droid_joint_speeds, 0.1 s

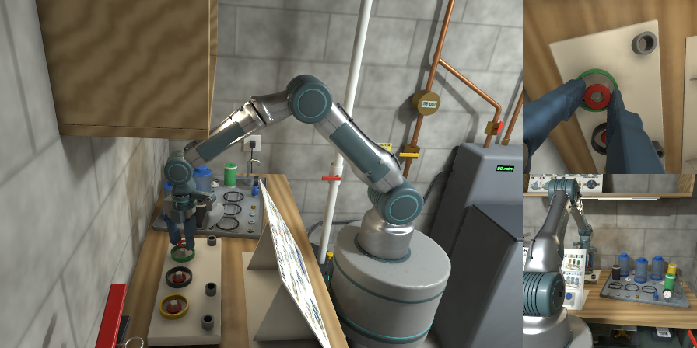R joints -29 41 87 1 57 -61, 553 297 76, -7 -3 -100, -100 -1 7, 35. Torso joints 196. Base. Camera 51 1014 720, 34 -84 -42, -91 -40 7

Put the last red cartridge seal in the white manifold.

[0.00, 0.00, 0.00, 0.00, 0.00, 0.00, 0.64, 0.000, 0.000, 0.000, 0.00]
